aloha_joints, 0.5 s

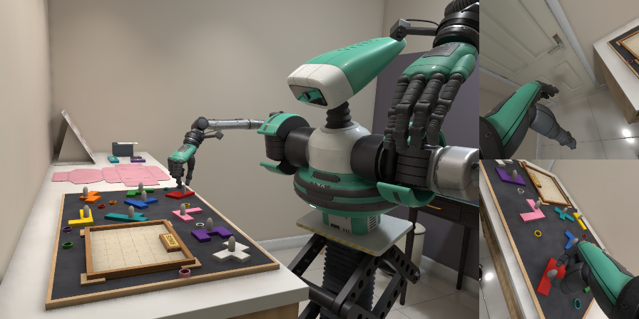R joints 94 141 -80 127 121 -58 -40, 279 -481 63, 0 1 -100, 94 34 0, 12, tips 15 28 124, 15 66 125, 6 43 74, -10 40 66, -21 39 59. L joints 108 81 -39 116 94 -109 33, 402 348 308, 0 0 -100, -100 0 0, 96, tips 15 12 123, 21 -106 124, 4 -106 125, -13 -107 122, -28 -104 102. Torso joints 157. Base. Camera 902 573 348, -63 -76 -16, -77 63 4
[1.880, 1.415, -0.677, 2.018, 1.634, -1.894, 0.577, 1.00, 0.015, 0.012, 0.123, 0.021, -0.106, 0.124, 0.004, -0.106, 0.125, -0.013, -0.107, 0.122, -0.028, -0.104, 0.102, 1.634, 2.463, -1.399, 2.221, 2.120, -1.010, -0.700, 0.12, 0.015, 0.028, 0.124, 0.015, 0.066, 0.125, 0.006, 0.043, 0.074, -0.010, 0.040, 0.066, -0.021, 0.039, 0.059, 0.157, 0.000, 0.000, 0.000]

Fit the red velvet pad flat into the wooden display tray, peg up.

[1.880, 1.415, -0.677, 2.018, 1.634, -1.894, 0.576, 1.00, 0.015, 0.012, 0.123, 0.021, -0.106, 0.124, 0.004, -0.106, 0.125, -0.013, -0.107, 0.122, -0.028, -0.104, 0.102, 1.631, 2.458, -1.460, 2.226, 2.093, -0.960, -0.719, 0.02, 0.015, 0.032, 0.125, 0.015, 0.059, 0.125, 0.006, 0.043, 0.074, -0.010, 0.041, 0.066, -0.021, 0.039, 0.059, 0.157, 0.000, 0.000, 0.000]
